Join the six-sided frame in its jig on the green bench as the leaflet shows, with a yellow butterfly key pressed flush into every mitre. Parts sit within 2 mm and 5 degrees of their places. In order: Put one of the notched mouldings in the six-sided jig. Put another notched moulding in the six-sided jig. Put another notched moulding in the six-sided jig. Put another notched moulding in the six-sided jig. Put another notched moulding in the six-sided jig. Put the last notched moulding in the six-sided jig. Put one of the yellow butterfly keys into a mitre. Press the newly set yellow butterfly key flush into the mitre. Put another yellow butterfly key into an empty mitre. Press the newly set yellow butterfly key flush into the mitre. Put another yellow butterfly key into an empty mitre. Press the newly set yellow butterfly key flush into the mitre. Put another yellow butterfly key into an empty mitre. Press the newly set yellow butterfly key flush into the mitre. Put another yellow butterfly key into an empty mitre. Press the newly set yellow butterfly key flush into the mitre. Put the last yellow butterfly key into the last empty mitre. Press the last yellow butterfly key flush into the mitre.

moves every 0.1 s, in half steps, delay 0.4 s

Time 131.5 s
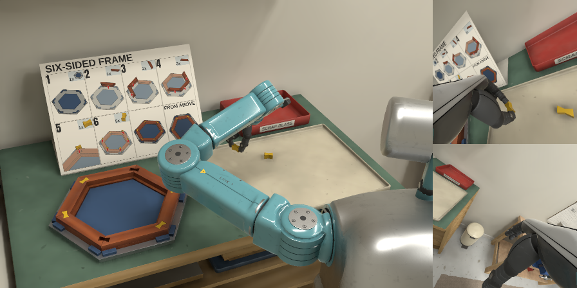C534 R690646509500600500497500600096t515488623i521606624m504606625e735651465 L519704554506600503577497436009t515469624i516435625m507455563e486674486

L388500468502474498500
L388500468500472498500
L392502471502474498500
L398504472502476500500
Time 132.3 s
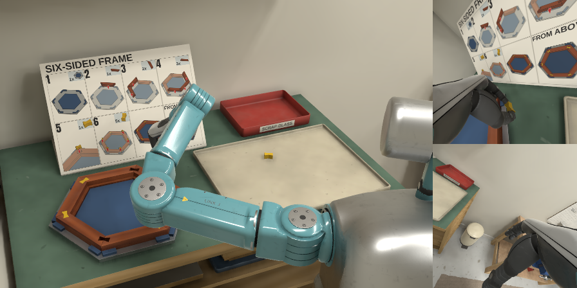C534 R690646509500600500497500600096t515488623i521606624m504606625e735651465 L473704541508599507595495470009t515469624i516435625m507455563e475678463

L481504494t502489497i501511497m500500499
L492502498
hold
hold
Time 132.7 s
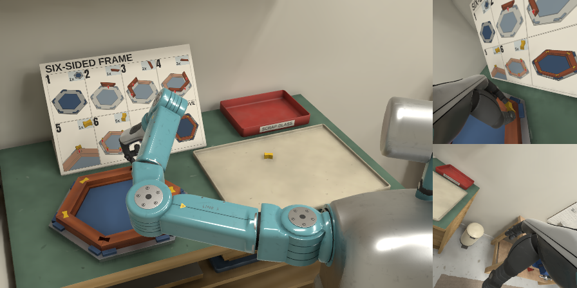C534 R690646509500600500497500600096t515488623i521606624m504606625e735651465 L457706537507599509598494483009t515469624i516435625m507455563e474678458

hold
hold
hold
hold
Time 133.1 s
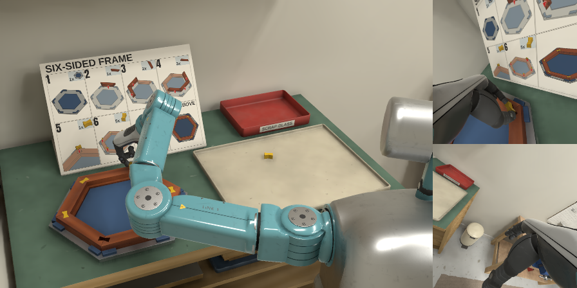C534 R690646509500600500497500600096t515488623i521606624m504606625e735651465 L454707536507599509599494486009t516469624i515435625m507455562e474679457

L502504500
L504508501
L502510500498502498500
L500506500
L497504497500500500500
L497502497500500502500
L498502500493500505500
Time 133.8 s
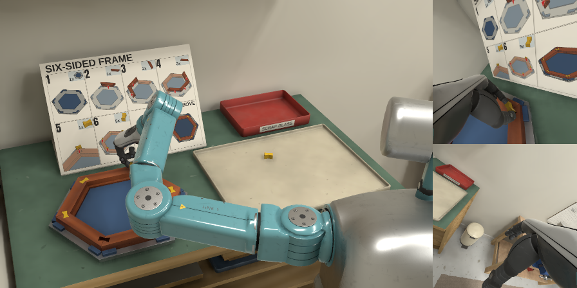C534 R690646509500600500497500600096t515488623i521606624m504606625e735651465 L454707536507599509599495485009t516469624i515435625m507455562e474679457

L502502502488500508500
L503502505488500510500e504492521
L503502505488500508500
hold
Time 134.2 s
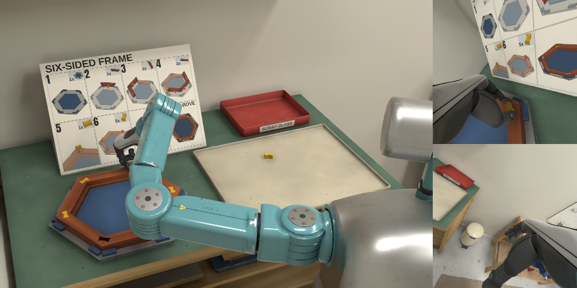C534 R690646509500600500497500600096t515488623i521606624m504606625e735651465 L454708536507599509599494485009t516469624i515435625m507455562e474679457

L502502500498500502500
hold
L500502500
hold
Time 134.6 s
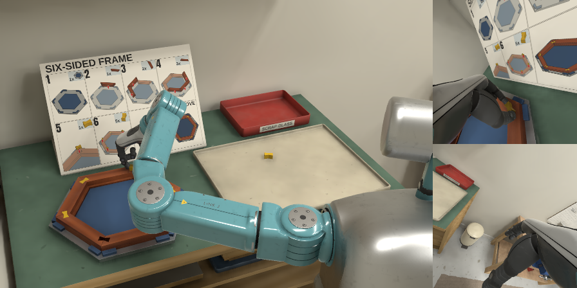C534 R690646509500600500497500600096t515488623i521606624m504606625e735651465 L454709536502600500599498485009t516469624i515435625m507455562e475678461

Lt500494499i501506499
Lt500499500i500500501
Lt500501500i500499500
Lt500501500i500498500
Lt500502500i500497500
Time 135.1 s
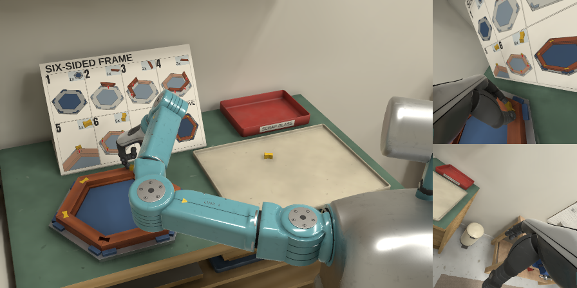C534 R690646509500600500497500600096t515488623i521606624m504606625e735651465 L454709536501600499599499485009t516469624i515435625m507455562e475678462

Lt500502500i500497500
Li500496500
hold
Li500497500
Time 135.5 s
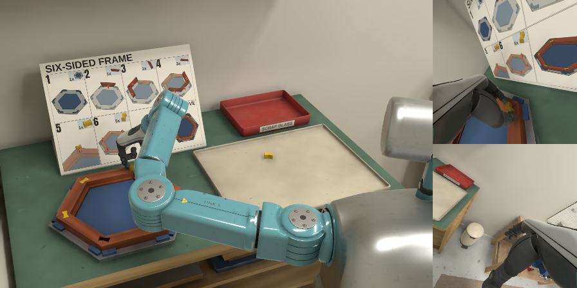C534 R690646509500600500497500600096t515488623i521606624m504606625e735651465 L454709536501600499599499485011t516471624i515434625m507455562e475678462

hold
Lt501501499i500498500
Lt501502499
hold
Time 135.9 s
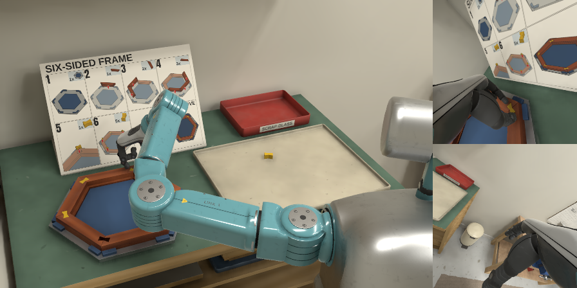C534 R690646509500600500497500600096t515488623i521606624m504606625e735651465 L454709536501600499599499485014t516472624i516431625m507455562e475678462

Lt500500501
Lt500499501
L500500500
L502496500i499499501
L506492499
L517492497t499502500i500502500m500501503
L523496497502500502500t499503500m500501506
L523502499i500501500m499500507
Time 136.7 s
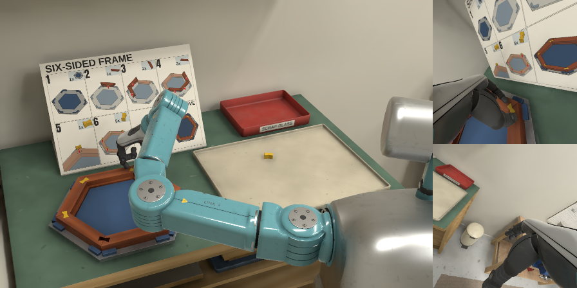C534 R690646509500600500497500600096t515488623i521606624m504606625e735651465 L454709536501600499599499485016t516473624i516430625m507455562e475678462

L517508497m499500506
L511512498m500500502
L504512499m500500502
L500508500m500500502
